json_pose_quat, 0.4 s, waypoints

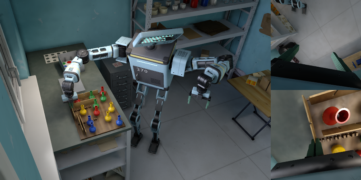R 573 -457 53, 1 -1 -100, -72 69 -1, 2. L 378 456 262, 0 0 -100, 0 100 0, 110. Base. Camera 1674 485 1376, -72 -27 -64, -38 93 3
{"right": {"position": [0.573, -0.457, 0.053], "rotation": [0.002, -0.393, 0.920, -0.007], "gripper": 0.002}, "left": {"position": [0.378, 0.456, 0.262], "rotation": [0.000, 0.000, -1.000, 0.000], "gripper": 0.110}, "base": [0.000, 0.000, 0.000]}

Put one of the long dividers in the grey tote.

{"right": {"position": [0.572, -0.458, 0.069], "gripper": 0.000}}
